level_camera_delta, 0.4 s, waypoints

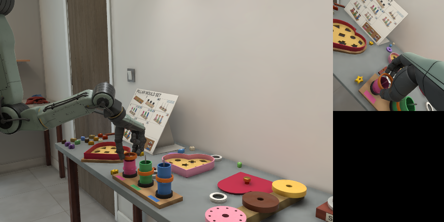R -143 357 1120, 0 100 0, 65 0 76, 51, tips 19 20 149, 31 91 150, 8 90 150, -13 51 68. Base. Camera 1262, 0 17 98, 100 1 0

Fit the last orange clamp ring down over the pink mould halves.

R500509501499500500486t500511499i499495499m500495499r500500500 B500500500
